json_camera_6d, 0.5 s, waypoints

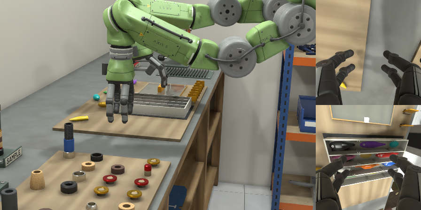R -34 -59 1665, 24 96 16, 96 -21 -18, 93, tips 18 -54 147, 18 54 147, -18 54 147, -18 -54 147. L -99 22 1397, -3 96 27, -10 26 -96, 63, tips 18 40 146, 18 -40 146, -18 -39 146, -18 39 146. Base. Camera 1262, 3 -96 -26
{"right": {"position": [-0.034, -0.059, 1.665], "rotation": [0.139, -0.195, 0.971, 0.961, -0.212, -0.180], "gripper": 0.093, "thumb": [0.018, -0.054, 0.147], "index": [0.018, 0.054, 0.147], "middle": [-0.018, 0.054, 0.147], "ring": [-0.018, -0.054, 0.147]}, "left": {"position": [-0.099, 0.022, 1.397], "rotation": [0.994, 0.056, -0.091, -0.103, 0.262, -0.960], "gripper": 0.063, "thumb": [0.018, 0.040, 0.146], "index": [0.018, -0.040, 0.146], "middle": [-0.018, -0.039, 0.146], "ring": [-0.018, 0.039, 0.146]}, "base": [0.000, 0.000, 0.000]}

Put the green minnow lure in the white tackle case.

{"right": {"position": [-0.146, -0.087, 1.805], "rotation": [0.033, -0.207, 0.978, 0.999, 0.029, -0.027], "gripper": 0.093, "thumb": [0.018, -0.055, 0.147], "index": [0.018, 0.055, 0.147], "middle": [-0.018, 0.055, 0.147], "ring": [-0.018, -0.054, 0.147]}, "left": {"position": [-0.099, 0.022, 1.397], "rotation": [0.994, 0.056, -0.091, -0.103, 0.261, -0.960], "gripper": 0.063, "thumb": [0.018, 0.040, 0.146], "index": [0.018, -0.040, 0.146], "middle": [-0.018, -0.039, 0.146], "ring": [-0.018, 0.039, 0.146]}, "base": [0.000, 0.000, 0.000]}
